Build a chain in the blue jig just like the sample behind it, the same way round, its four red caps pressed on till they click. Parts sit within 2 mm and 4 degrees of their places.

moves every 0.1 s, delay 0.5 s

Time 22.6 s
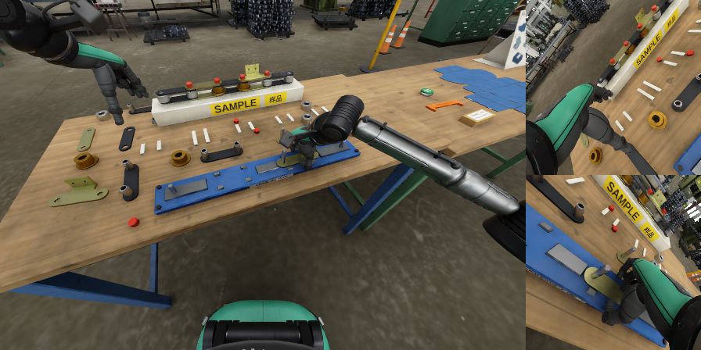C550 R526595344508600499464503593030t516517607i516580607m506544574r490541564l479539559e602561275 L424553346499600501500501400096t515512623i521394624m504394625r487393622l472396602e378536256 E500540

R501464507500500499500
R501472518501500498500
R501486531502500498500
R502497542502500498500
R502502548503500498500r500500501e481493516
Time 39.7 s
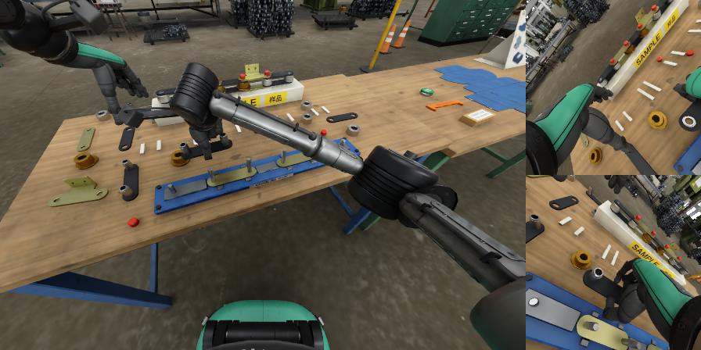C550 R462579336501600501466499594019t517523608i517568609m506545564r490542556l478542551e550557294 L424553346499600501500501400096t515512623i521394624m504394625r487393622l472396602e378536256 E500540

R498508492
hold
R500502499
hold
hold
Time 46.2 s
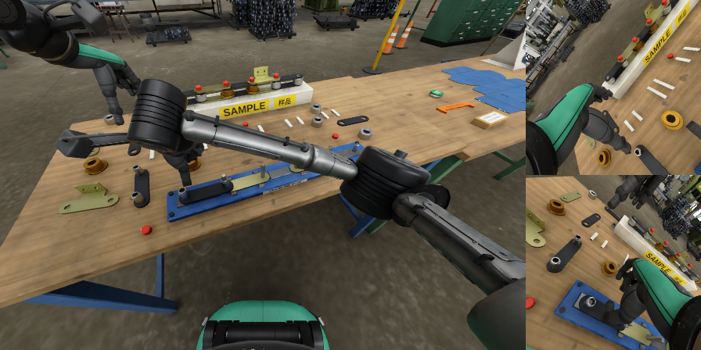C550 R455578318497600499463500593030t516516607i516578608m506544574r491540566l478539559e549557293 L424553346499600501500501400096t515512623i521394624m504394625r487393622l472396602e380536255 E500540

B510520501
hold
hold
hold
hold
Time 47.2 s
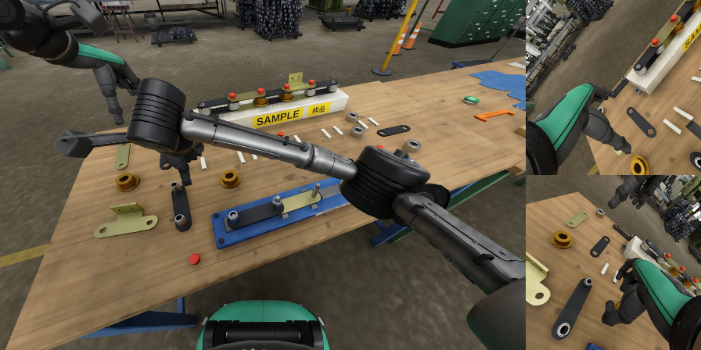C550 R455578318497600499463500593030t516516607i516578608m506544574r491540566l478539559e546557295 L424553346499600501500501400096t515512623i521394624m504394625r487393622l472396602e377536256 E500540

R499501498500494500500 L495486500
R499501497500491500500 L485485500
R499501496501488500500 L474488499
R498501496501485500500 L464493499
R498502495500484500500 L460499499
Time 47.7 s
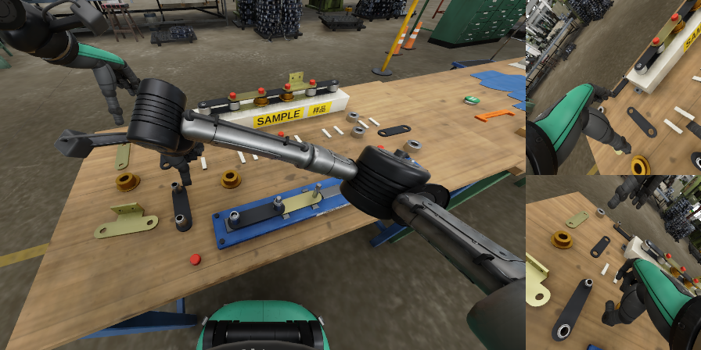C550 R455578317497600499462500592030t516516607i516578608m506544574r491540566l478539559e547557294 L423552346499600501500501400096t515512623i521394624m504394625r487393622l472396602e378536256 E500540

R498502495500482500500 L462505499
R498502495501482500500 L469509499
R498502495501482500500 L481512500
R498502494500481500500 L491512500
R499502495500481500500 L497509500
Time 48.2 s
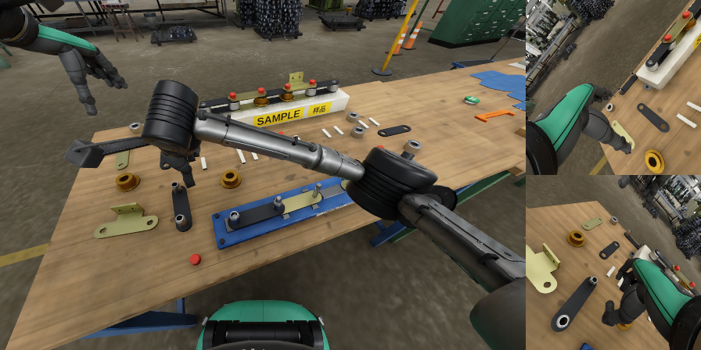C550 R454579316498600499444500583030t516516607i516578608m506544574r491540566l478539559e550558294 L411547346499600501500501400096t515512623i521394624m504394625r487393622l472396602e377534253 E500540

R499502495500482500500
R498502494500482500500
R498503494501482500500
R498503495501482500500
R498502495500481500500
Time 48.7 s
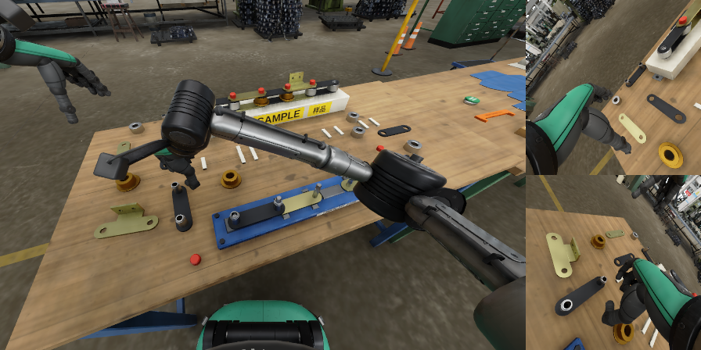C550 R453580313499600499420500559030t516516607i516578608m506544574r491540566l478539559e554559294 L400553346499600501500501400096t515512623i521394624m504394625r487393622l472396602e374534246 E500540

R498502494500481500500e499497501
R498502494500482500500
R498502495501482500500
R498503495500481500500
R498503495500481500500
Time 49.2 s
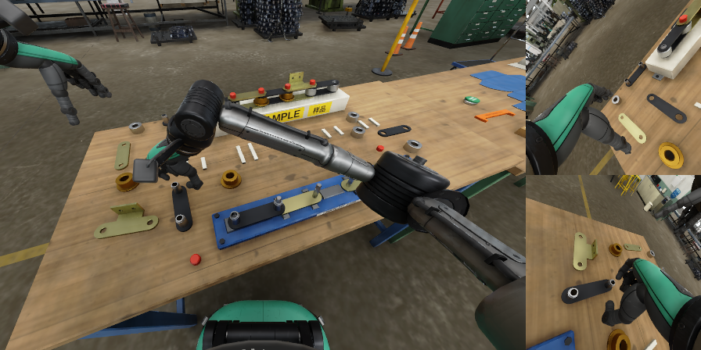C550 R452582310500600499404500530030t516516607i516578608m506544574r491540566l478539559e555560294 L400553346499600501500501400096t515512623i521394624m504394625r487393622l472396602e374534246 E500540

R498503495500482499500
R498504494501483499500
R498504495501483500500
R499505496500485500500
R499505497500488500500
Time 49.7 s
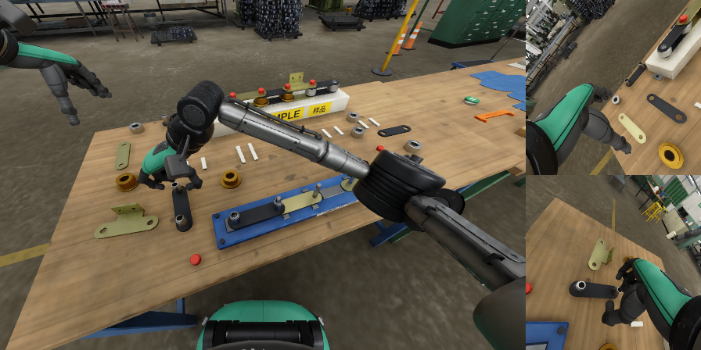C550 R451583307500600500400500495030t516516607i516578608m506544574r491540566l478539559e554559294 L400553346499600501500501400096t515512623i521394624m504394625r487393622l472396602e374534246 E500540

R499507497500492500500
R499507498500494500500
R499505499
hold
hold
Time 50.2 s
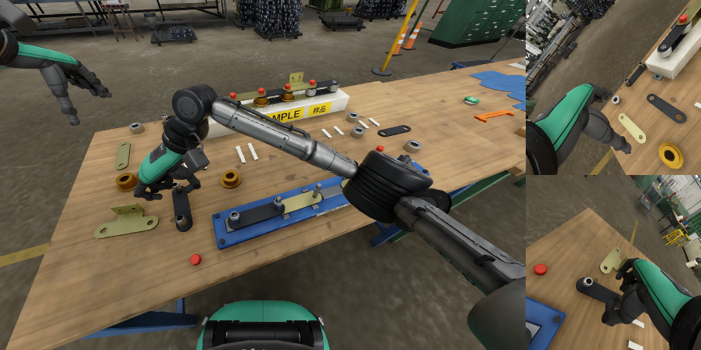C550 R450585305501600500406501466030t516516607i516578608m506544574r491540566l478539559e549559294 L400553346499600501500501400096t515512623i521394624m504394625r487393622l472396602e374534246 E500540

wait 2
R500507501
R499515502
R499521502499500500500
R499522501
R499520500
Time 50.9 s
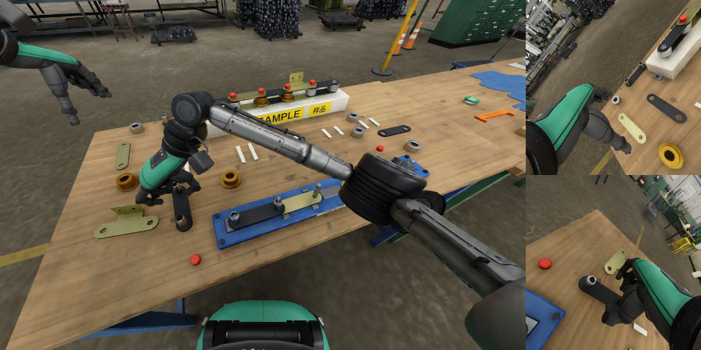C550 R450588304501600501409501459030t516516607i516578608m506544574r491540566l478539559e547560293 L400553346499600501500501400096t515512623i521394624m504394625r487393622l472396602e374534246 E500540

R500516500
R500509500
hold
hold
Rt500502500i500498500
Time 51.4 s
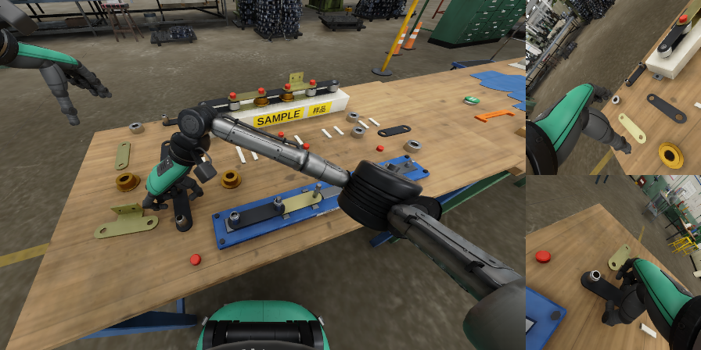C550 R449596305501600499409501459030t516516607i516578608m506544574r491540566l478539559e547563291 L400553346499600501500501400096t515512623i521394624m504394625r487393622l472396602e374534246 E500540

Rt501505500i501495500
hold
Rt501505500i501495500
Ri500495500
Ri500495500
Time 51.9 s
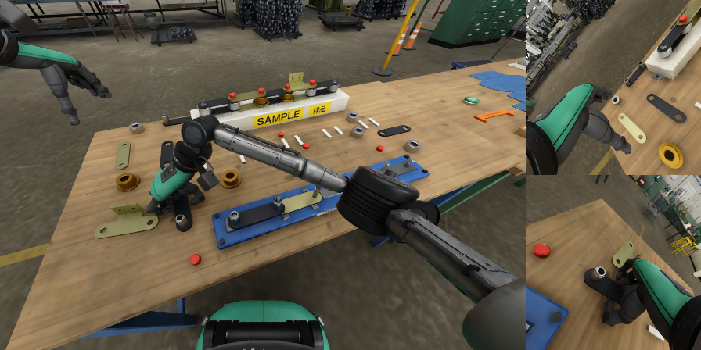C550 R449600305500600500409500459030t516516607i516578608m506544574r491540566l479539559e547565291 L400553346499600501500501400096t515512623i521394624m504394625r487393622l472396602e374534246 E500540

Rt499498500i500495500
Rt499499499i500498499
Rt500501498i501497498m500500499r499500499l500501499
Rt501504499i501496499m500500497r499501498
Rt501504499l500501498
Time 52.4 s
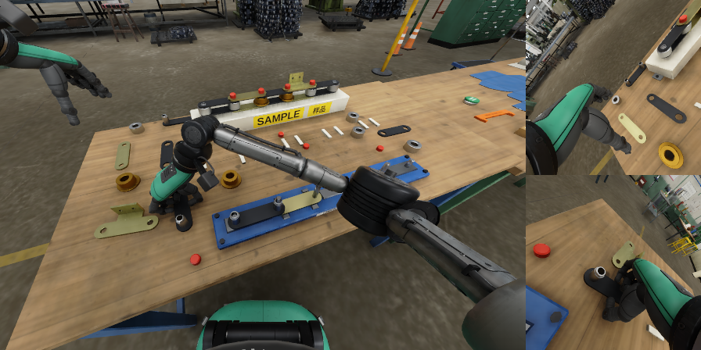C550 R449600305500600500409500459020t517522607i517570608m506544574r491540566l479539559e547565291 L400553346499600501500501400096t515512623i521394624m504394625r487393622l472396602e374534246 E500540

Rm500500497r500501498
Rt500504499i500495498r500500498l501500498
Rt500505499i500494498m500500498r500500497
Ri501493498m500500498l500500498
hold
R500497500t501506498i501491497m500500498r500501498
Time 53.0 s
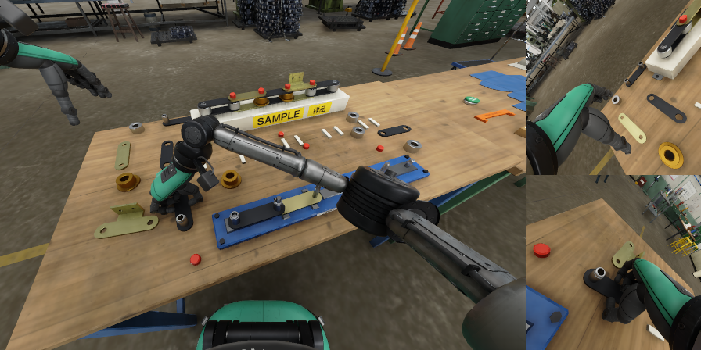C550 R449600305500600500409500459019t517522606i517569608m506544571r490541564l478540558e547565291 L400553346499600501500501400096t515512623i521394624m504394625r487393622l472396602e374534246 E500540

R501492500
R500485500t501509497i502489496m500501498r500501498l501501498
R501479500t500510496i502489495m500501498r500501498
R502473499t500511496i502488495e501486506
R505468500500501500500t500512496m500500498
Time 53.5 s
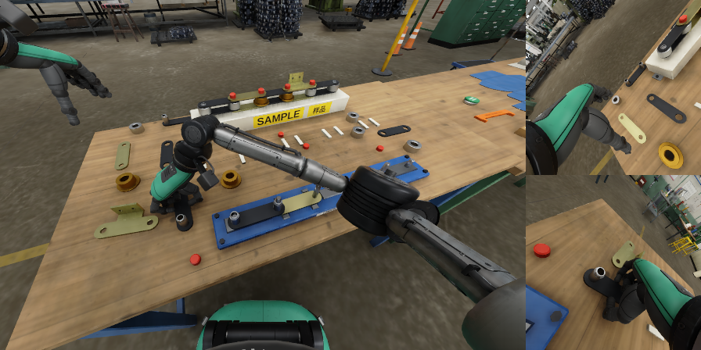C550 R449600305501600500409500459019t517523607i517569608m506544568r490541561l478540555e547565291 L400553346499600501500501400096t515512623i521394624m504394625r487393622l472396602e374534246 E500540

R512469502500504500500t500512495i502487494r500500499l500500499
R520474503500506500500
R529481505500509500500t500514494i502486493m500500499r500501498l500501499
R537488506500512500500
R544493507500515500500
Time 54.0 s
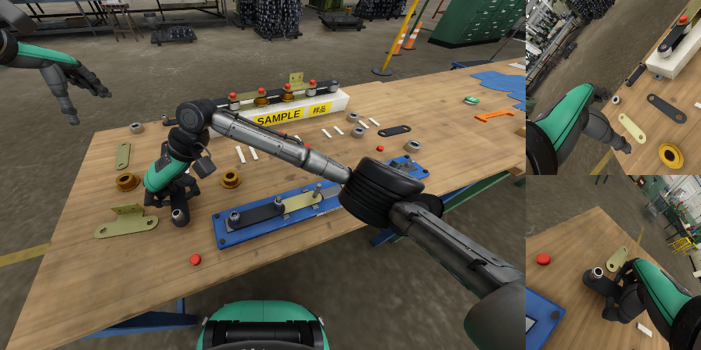C550 R450590305501600500409500459019t518522607i517568608m506545566r490542558l479541553e547561292 L400553346499600501500501400096t515512623i521394624m504394625r487393622l472396602e374534246 E500540

R547495508500516499500
R548497509499516499500
R548497509499516500500
R549497508500516500500e546498483
R549497508500516499500e545495481
